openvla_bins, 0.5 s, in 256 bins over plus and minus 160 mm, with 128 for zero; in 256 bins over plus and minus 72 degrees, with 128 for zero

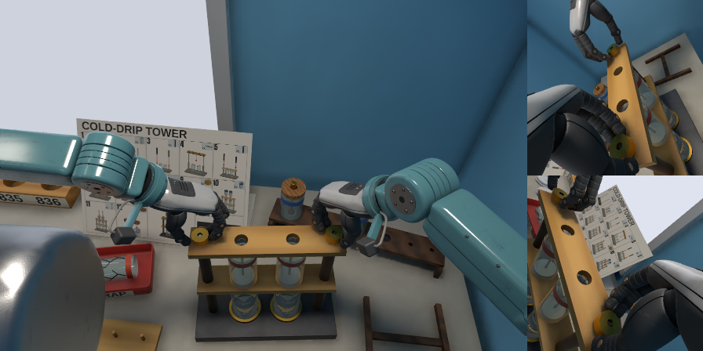R 120 97 712, -1 68 73, -61 -58 54, 34, tips 15 22 125, 24 70 125, 7 71 126. L -109 101 707, -1 68 73, -93 26 -26, 30, tips 16 -24 124, 23 -68 125, 6 -69 125. Base. Camera 894, 1 -68 -73

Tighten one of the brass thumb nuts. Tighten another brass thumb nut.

128 128 128 128 60 55 66 128 134 127 128 124 128 128 124 127 128 127 128 129 63 58 72 128 125 128 128 129 127 129 131 128 128 128 128
